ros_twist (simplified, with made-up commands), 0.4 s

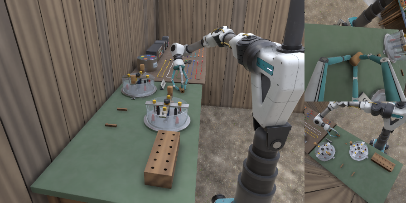R 265 -635 22, -4 68 -73, 85 41 34, 31, tips 0 -23 199, 20 11 199, -18 11 199. Base. Camera 489 738 625, -2 -89 -45, -100 3 -2

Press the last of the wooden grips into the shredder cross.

twist: {linear: {x: 0.000, y: 0.000, z: 0.162}, angular: {x: 0.00, y: 0.00, z: 0.00}}
gripper: {position: 0.014}
thumb: {thumb_x: 0.000, thumb_y: -0.003, thumb_z: 0.000}
index: {index_x: 0.015, index_y: 0.006, index_z: 0.003}
middle: {middle_x: -0.006, middle_y: 0.002, middle_z: 0.000}
cmd_vel: {linear: {x: 0.000, y: 0.000}, angular: {z: 0.000}}
